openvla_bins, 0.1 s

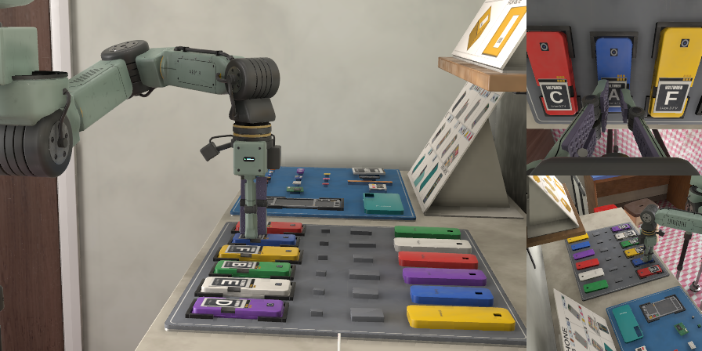R -18 84 1330, 0 98 19, -11 19 -98, 16. Base. Camera 369, 1 -98 -19

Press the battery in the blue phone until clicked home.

128 123 127 128 128 128 33 128 128 128
